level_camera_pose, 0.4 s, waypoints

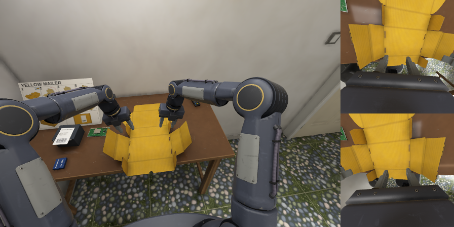R -18 574 492, -24 97 -3, 96 24 12, 50. L -214 574 466, 24 97 3, 96 -24 12, 50. Base. Camera 766, 0 71 71, 100 0 0
R496644373476597497596524512050 L447643367524597503596476512050 B500500500

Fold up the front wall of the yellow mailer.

R489648372480598495585520548090 L445646358521598500594480472090
